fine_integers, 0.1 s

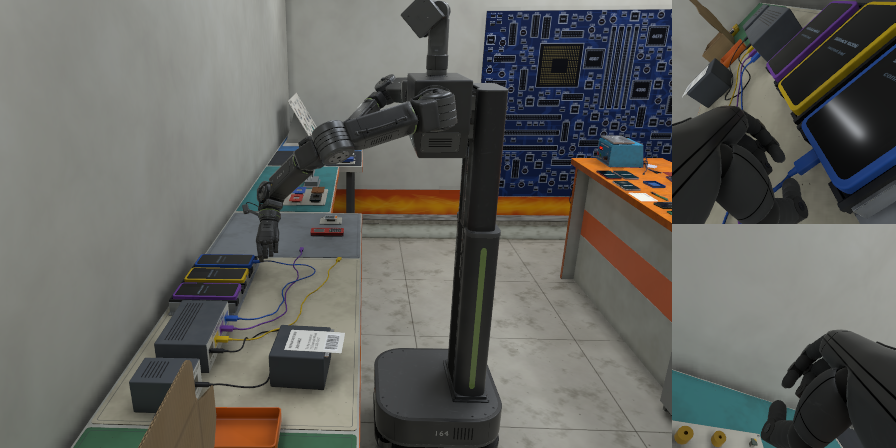R 504 -378 198, 50 -20 -84, 73 -41 54, 7, tips 15 25 91, 15 53 92, 6 37 62, -8 34 55, -18 33 50. L 563 291 40, 2 6 -100, 2 -100 -6, 9, tips 15 -24 91, 15 -55 91, 6 -36 61, -8 -34 55, -18 -33 49. Base. Camera 289 1730 681, 4 -94 -34, -100 -4 -1
50372,-37766,19765,22678,13619,4727,701,1467,2535,9055,1469,5333,9153,553,3658,6206,-815,3428,5507,-1828,3261,4992,56318,29078,4014,-30782,-304,-361,924,1476,-2367,9063,1457,-5500,9104,556,-3600,6090,-802,-3375,5489,-1804,-3273,4931,0,0,0

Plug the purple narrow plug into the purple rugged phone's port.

50367,-37770,19766,22673,13616,4709,721,1455,2530,9055,1498,5383,9161,552,3661,6217,-816,3430,5512,-1814,3260,4999,55584,28939,5758,-30658,1691,-947,696,1461,-2558,9039,1457,-5300,9204,562,-3687,6260,-792,-3371,5452,-1736,-3288,4914,-11,6,-2
